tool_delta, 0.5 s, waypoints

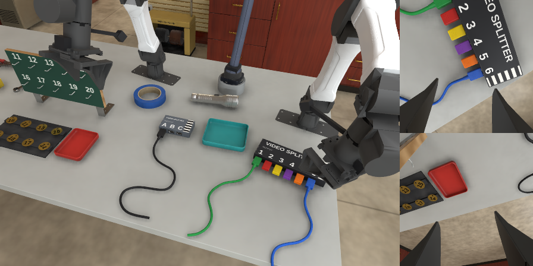R -271 409 613, -18 93 -31, 89 2 -45, 75. L 288 514 445, -11 99 8, 90 7 42, 75. Camera 1419, 2 69 72, 100 -2 0

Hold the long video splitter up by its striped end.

R539629495510475508500 L502563525508507432500
